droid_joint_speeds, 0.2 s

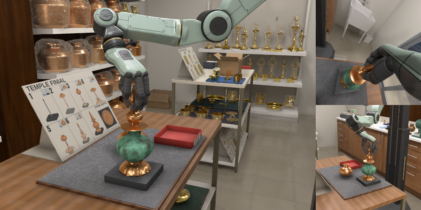R joints -29 44 54 35 -112 -109, 541 366 250, 1 1 -100, -84 54 -1, 19, tips 20 36 148, 30 75 149, 8 73 149, -13 52 68. Torso joints 824. Camera 204 1152 476, 30 -92 -26, -95 -32 1

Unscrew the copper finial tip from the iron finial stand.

[0.02, 0.01, 0.00, 0.00, 0.03, 0.05, 0.96, -0.010, -0.068, 0.025, 0.005, 0.030, 0.013, 0.000, 0.019, 0.014, 0.000, 0.000, 0.000, 0.000]
